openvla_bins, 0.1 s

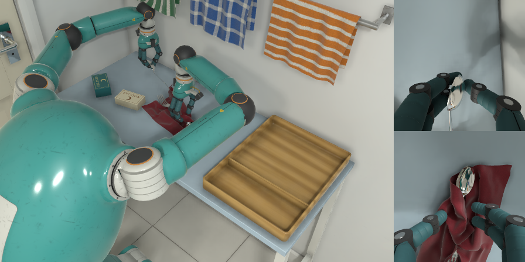R -47 -62 1433, -4 76 65, -66 47 -59, 35, tips 0 -27 146, 12 25 146, -12 26 146. L -191 -275 1646, 0 73 68, 82 -39 42, 0, tips 0 14 145, 12 -4 146, -12 0 145. Base. Camera 966, 1 -73 -68

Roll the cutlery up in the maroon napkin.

128 130 130 126 128 128 72 128 128 128 128 128 128 128 128 128 128 128 128 128 128 128 0 128 128 128 128 128 128 128 128 128 128 128 128
